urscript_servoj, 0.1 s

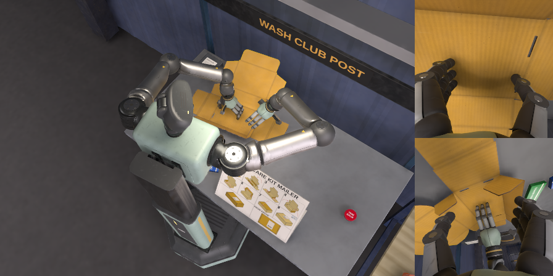R joints 91 51 -112 110 -49 8 -17, 478 -147 140, -1 43 -90, -97 22 12, 111, tips 0 -66 145, 23 63 147, 0 63 147, -23 63 147. L joints 76 13 -107 80 -68 -10 68, 503 38 19, 0 -1 -100, -1 100 -1, 104, tips 0 62 145, 23 -60 146, 0 -60 146, -23 -60 146. Torso joints 814. Base. Camera -398 -545 1864, 34 30 -89, 48 -87 -11
servoj([1.5939, 0.8824, -1.9555, 1.9155, -0.8508, 0.1373, -0.3014]) # right
rq_move(30) # right
set_thumb([0.000, -0.066, 0.145]) # right
set_index([0.023, 0.063, 0.147]) # right
set_middle([0.000, 0.063, 0.147]) # right
set_ring([-0.023, 0.063, 0.147]) # right
servoj([1.3312, 0.2194, -1.8671, 1.3993, -1.1806, -0.1687, 1.1862]) # left
rq_move(44) # left
set_thumb([0.000, 0.062, 0.145]) # left
set_index([0.023, -0.060, 0.146]) # left
set_middle([0.000, -0.060, 0.146]) # left
set_ring([-0.023, -0.060, 0.146]) # left
set_torso([0.814])
set_base([0.000, 0.000, 0.0000])

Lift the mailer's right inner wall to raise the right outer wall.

servoj([1.5422, 0.9799, -1.9306, 1.8929, -0.8308, 0.1981, -0.1415]) # right
rq_move(63) # right
set_thumb([0.000, -0.058, 0.145]) # right
set_index([0.023, 0.052, 0.147]) # right
set_middle([0.000, 0.052, 0.147]) # right
set_ring([-0.023, 0.051, 0.147]) # right
servoj([1.3045, 0.2050, -1.8866, 1.3578, -1.1500, -0.1718, 1.1550]) # left
rq_move(74) # left
set_thumb([0.000, 0.052, 0.146]) # left
set_index([0.023, -0.056, 0.147]) # left
set_middle([0.000, -0.058, 0.148]) # left
set_ring([-0.023, -0.060, 0.147]) # left
set_torso([0.819])
set_base([0.000, 0.000, -0.0003])
